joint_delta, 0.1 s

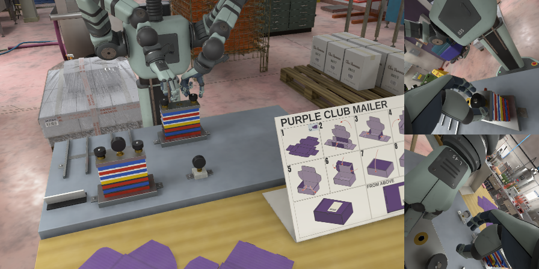R joints 153 11 43 118 33 -5 -4, 474 -40 205, -1 0 -100, 96 29 0, 40, tips 12 13 104, 20 65 105, 5 66 105, -9 34 55. L joints 135 15 37 94 6 -68 -118, 421 56 173, 0 1 -100, 74 67 0, 39, tips 17 -14 104, 19 -66 105, 4 -65 105, -8 -35 50. Torso joints 667. Base. Camera 1526 -210 648, -84 22 -49, 28 96 -4

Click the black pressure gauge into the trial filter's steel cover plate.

R465465490426504483503501t500501500i500499501m500500500r500500500 L526532507510511496536501t496501500i501500500m502499500r500501504 B500500500
